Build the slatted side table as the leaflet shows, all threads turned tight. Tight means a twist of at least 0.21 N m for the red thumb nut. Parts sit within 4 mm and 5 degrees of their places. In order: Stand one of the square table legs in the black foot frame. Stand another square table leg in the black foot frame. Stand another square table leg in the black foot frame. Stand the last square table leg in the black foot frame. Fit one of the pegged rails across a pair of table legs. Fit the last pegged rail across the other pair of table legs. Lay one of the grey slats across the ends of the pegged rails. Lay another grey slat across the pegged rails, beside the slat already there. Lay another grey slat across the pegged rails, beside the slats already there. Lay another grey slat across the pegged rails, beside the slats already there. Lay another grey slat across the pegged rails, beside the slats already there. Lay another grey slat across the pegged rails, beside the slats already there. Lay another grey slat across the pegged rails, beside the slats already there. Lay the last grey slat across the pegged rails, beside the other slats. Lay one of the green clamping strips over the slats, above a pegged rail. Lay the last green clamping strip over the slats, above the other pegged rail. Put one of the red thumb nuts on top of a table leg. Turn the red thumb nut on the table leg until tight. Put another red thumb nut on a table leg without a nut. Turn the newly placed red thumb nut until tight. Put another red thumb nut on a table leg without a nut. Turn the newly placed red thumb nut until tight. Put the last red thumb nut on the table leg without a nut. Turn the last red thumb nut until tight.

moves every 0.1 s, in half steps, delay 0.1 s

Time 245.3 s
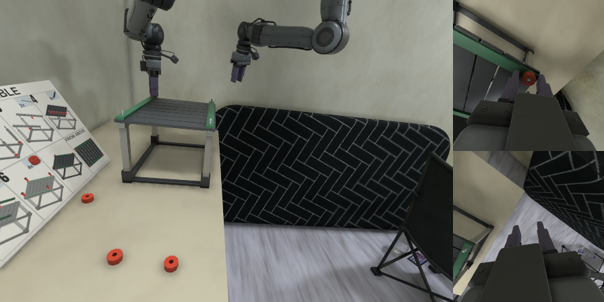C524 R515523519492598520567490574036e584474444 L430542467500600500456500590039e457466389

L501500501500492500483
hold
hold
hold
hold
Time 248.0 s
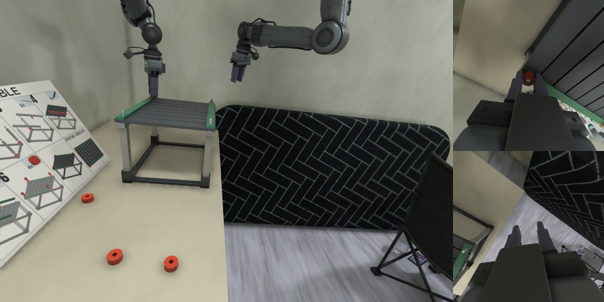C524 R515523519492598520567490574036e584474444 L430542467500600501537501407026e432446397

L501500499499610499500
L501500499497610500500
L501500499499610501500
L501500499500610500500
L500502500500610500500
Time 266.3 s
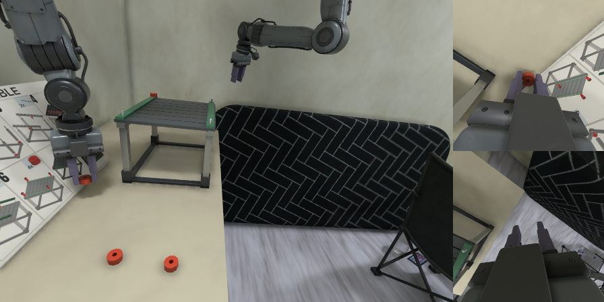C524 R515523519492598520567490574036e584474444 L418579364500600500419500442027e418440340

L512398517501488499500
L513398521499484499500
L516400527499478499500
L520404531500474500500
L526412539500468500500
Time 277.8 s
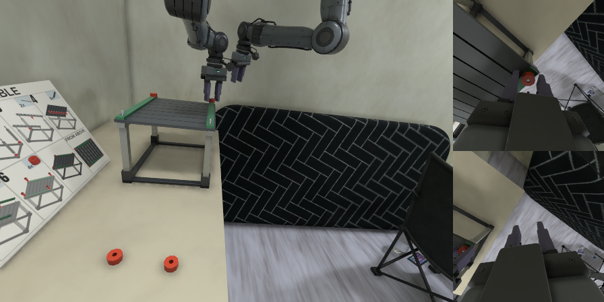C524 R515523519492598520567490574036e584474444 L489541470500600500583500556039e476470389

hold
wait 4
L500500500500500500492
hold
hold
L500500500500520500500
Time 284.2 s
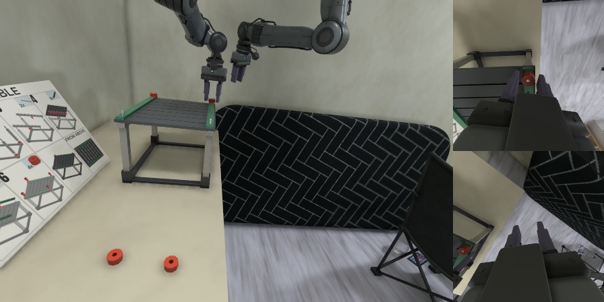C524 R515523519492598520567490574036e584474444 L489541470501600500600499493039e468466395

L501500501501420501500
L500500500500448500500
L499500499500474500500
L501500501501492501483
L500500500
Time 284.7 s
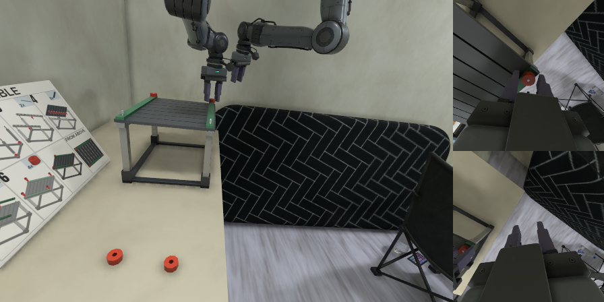C524 R515523519492598520567490574036e584474444 L490542470500600500583500555039e476470389

hold
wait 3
L500500500500500500492
hold
hold
L500500500500520500500
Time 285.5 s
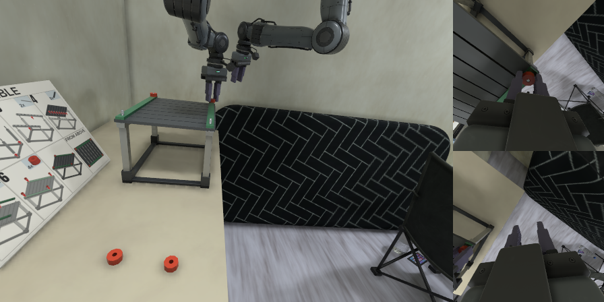C524 R515523519492598520567490574036e584474444 L489542470499600500583501556027e475470389

L500500500500544500500
L500500500500572500500
L500500500500596500500
L500500500500608500500e454474539
L499500501500610500500
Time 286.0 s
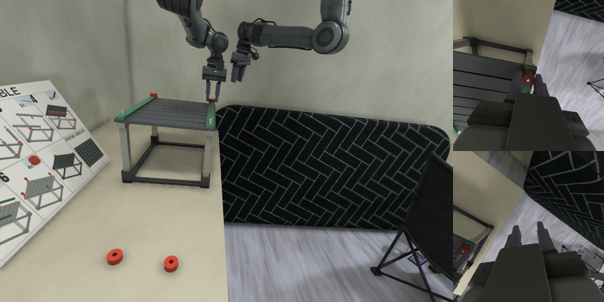C524 R515523519492598520567490574036e584474444 L490542470499600501600501496027e470467393

L499500501499612499500
L500500500500612500500
L500500500500612500500
L500500500500612500500
L500500500500612500500
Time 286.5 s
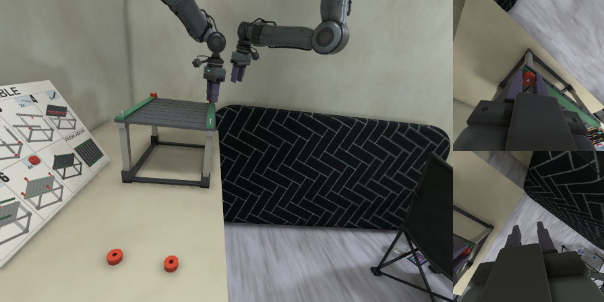C524 R515523519492598520567490574036e584474444 L490542470500600500544500410027e459459402

L500500500500612500500
L500500500501612501500
L500500500501612501500
L500500500500612500500
L500500500500612500500
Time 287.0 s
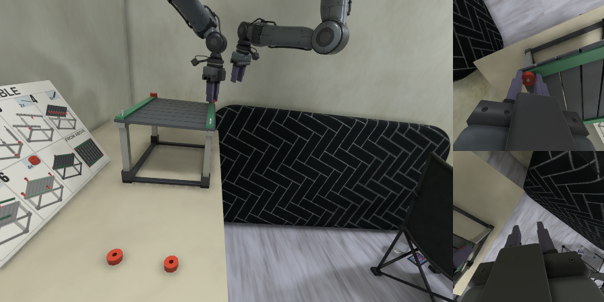C524 R515523519492598520567490574036e584474444 L490542470500600500442500418027e452451409

L500500500500612500500
L500500500500612500500
L500500500500612500500
L500500500500614500500
L500500500500612500500
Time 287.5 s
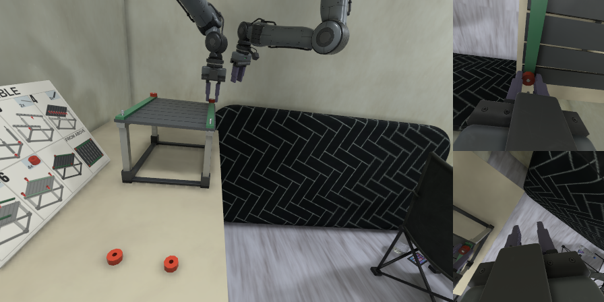C524 R515523519492598520567490574036e584474444 L490542470501600499401501512027e449442417

L500500500500612500500
L500500500501610501500
L500500500501604501500
L500500500500582500500
L499500501500556500512e502490507
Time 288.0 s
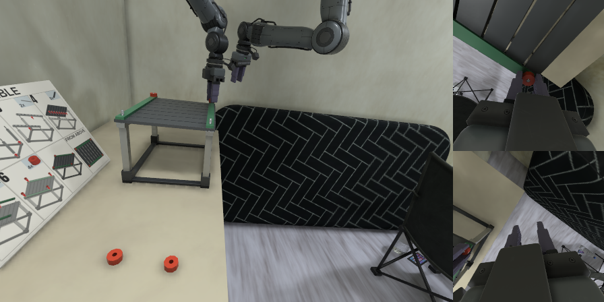C524 R515523519492598520567490574036e584474444 L490542470500600499458500591027e448432424

L499500501500528500500
hold
hold
hold
hold
L501500499500496500500
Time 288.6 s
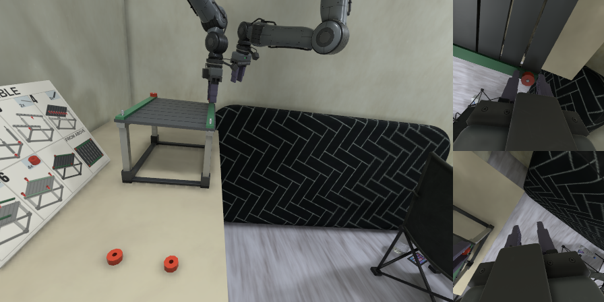C524 R515523519492598520567490574036e584474444 L489542470500600499475501597039e449431425

L501500499500480500500
L500500500500460500500
L500502500500430500500
L500500500501404501500
L500500500500392500500
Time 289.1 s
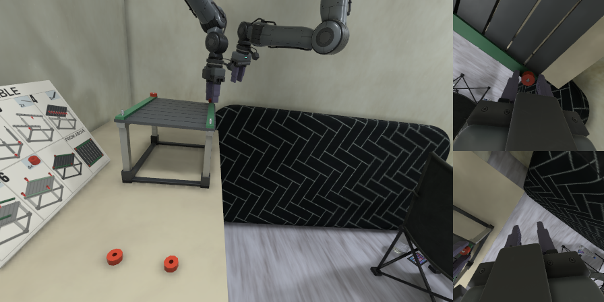C524 R515523519492598520567490574036e584474444 L490542470500600500438500579039e448434423

L500500500500388500500
L499502499500388500500
L500502500500388500500
L500500500500388500500
L500500500500388500500
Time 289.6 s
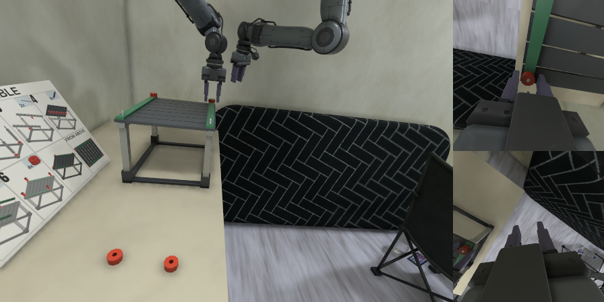C524 R515523519492598520567490574036e584474444 L489542470501600500401501484039e449443415

L500500500500388500500
L500500500499388501500
L500500500499386501500
L503500500500386500500
L500502500501388501500e525534468
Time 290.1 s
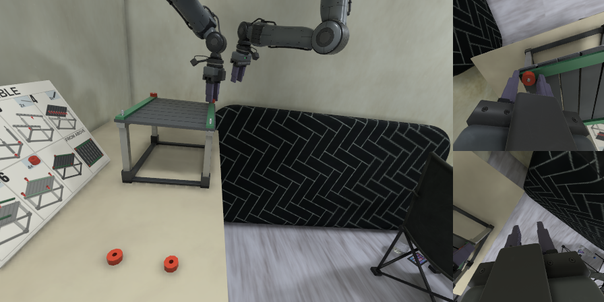C524 R515523519492598520567490574036e584474444 L489542470501600500468500405039e453452409

L500500500500390500500
L501500499500388500500
L500500500500388500500
L501500501500388500500
L501500501500388500500
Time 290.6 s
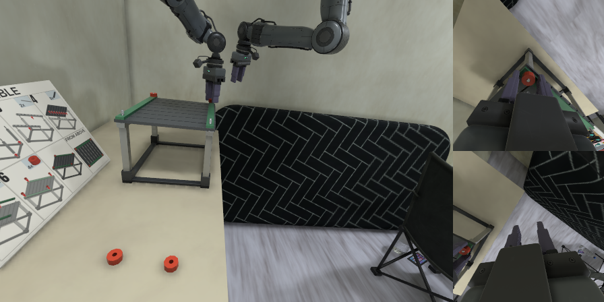C524 R515523519492598520567490574036e584474444 L489542470501600500568500426039e460461401

L501500501501388501500
L500502500499388501500
L499502499500390500500
L500500500501396501500
L500500497500420500500
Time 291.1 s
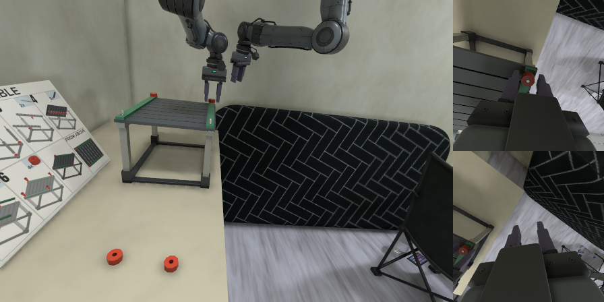C524 R515523519492598520567490574036e584474444 L489542470500600500597500524039e472468392

L501498501500448500500
L500498503501474501500
L500500500501492501483
hold
hold
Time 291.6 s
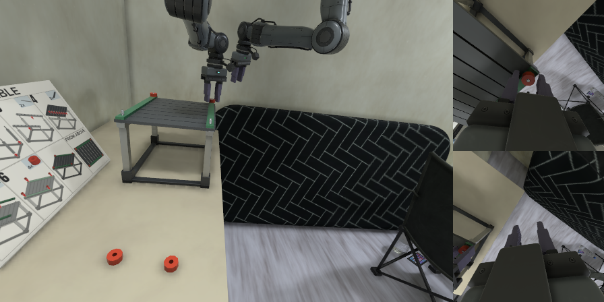C524 R515523519492598520567490574036e584474444 L489542470500600500583500556039e476470388

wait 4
L500500500500500500492
hold
hold
L500500500500520500500
L500500500500544500500
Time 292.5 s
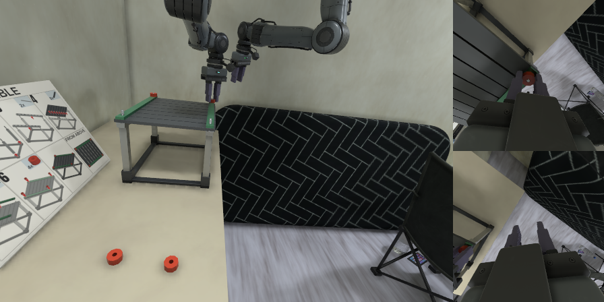C524 R515523519492598520567490574036e584474444 L490542470500600500583500556027e476470388

L499500501500570500500
L499500501500594500500e464480535
L500500503500608500500
L500500500500612500500
L500500500500612500500
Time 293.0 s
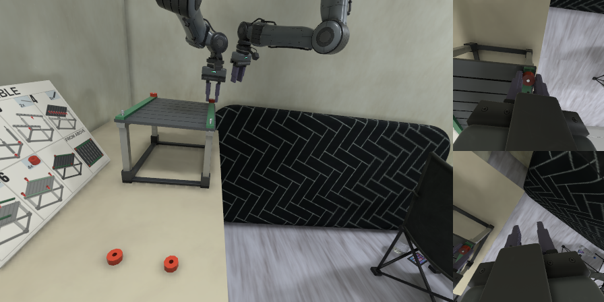C524 R515523519492598520567490574036e584474444 L490542470500600501599500486027e468466394

L500500500500612500500
L500500500500610500500
L500500500500610500500
L500500500501612501500
L500500500501612501500
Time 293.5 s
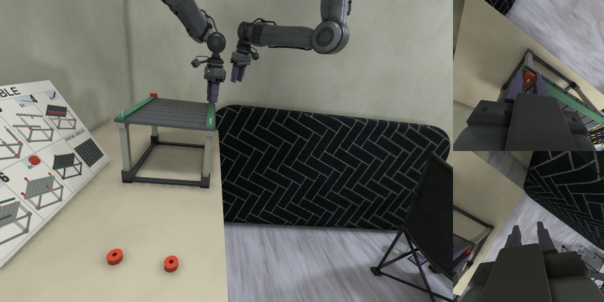C524 R515523519492598520567490574036e584474444 L490542470501600500536500407027e458458403

L500500500500612500500
L500500500500612500500
L500500500500610500500
L500500500500606500500
L500500500501596501500
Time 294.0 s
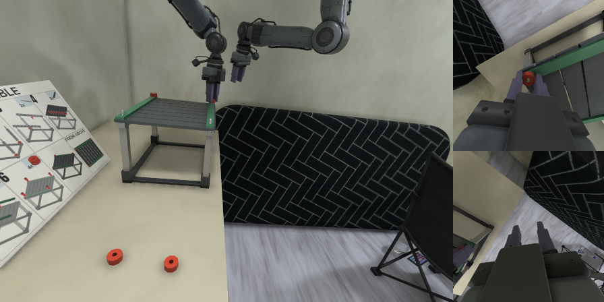C524 R515523519492598520567490574036e584474444 L490542470501600500435500424027e452450410

L500500500501584501500
L500500500500574500500
L500500500500570500500
L500500500500568500500
L500500500500566500500
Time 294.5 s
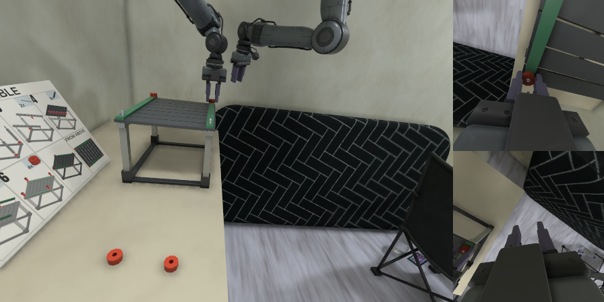C524 R515523519492598520567490574036e584474444 L490542470500600500400500492027e449443415

L500500500500566500500
L499500501500564500500
L500500500500550500500
L500500500500480500500
hold
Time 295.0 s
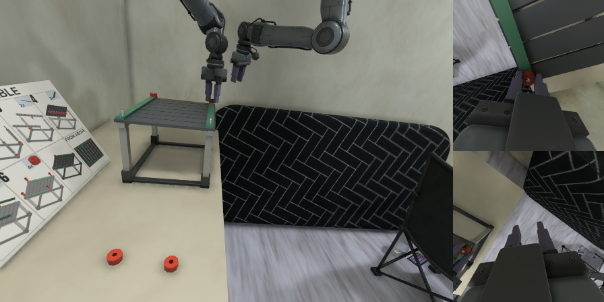C524 R515523519492598520567490574036e584474444 L490542470500600500412501547028e448438419

hold
hold
hold
L500500500500508500500
L500500500500520500500
L500500500500540500500
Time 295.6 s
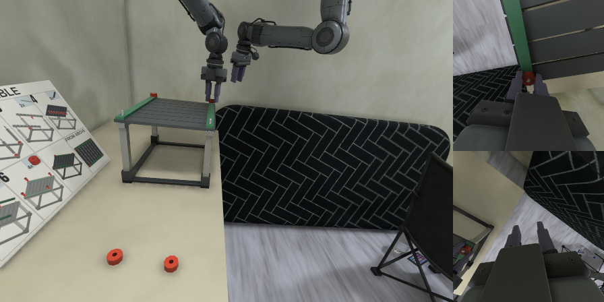C524 R515523519492598520567490574036e584474444 L490542470500600500406501533027e449440418

L500500500500554500500
L499500499500558500500
L499500499500556500500
L499500499500544500500
L500500500500530500513
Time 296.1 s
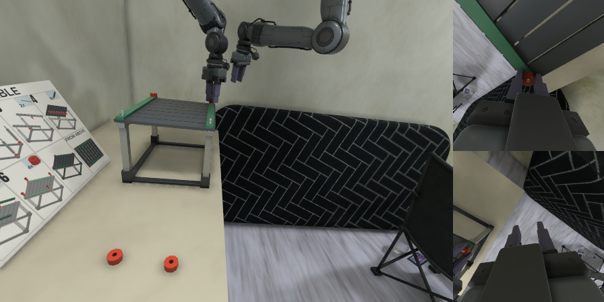C524 R515523519492598520567490574036e584474444 L490542470500600499430500571027e448436421

L500500500500518500500
hold
hold
hold
hold
